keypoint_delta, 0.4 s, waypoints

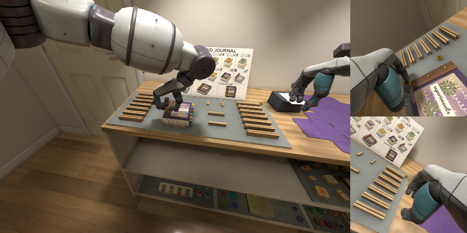R 449 240 400, 0 100 0, 19 0 98, 40, tips 22 28 153, 30 88 154, 6 88 154. L -38 336 479, -3 100 0, 99 3 -14, 4, tips 24 -39 133, 27 -73 135, 9 -56 79. Base. Camera 412, 0 61 79, 100 0 0

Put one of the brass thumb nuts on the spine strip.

R500500500500500496501500505t500500500i500501500m500500500 L498502503497499500506500500t500497499i501504499m500500502 B500500500
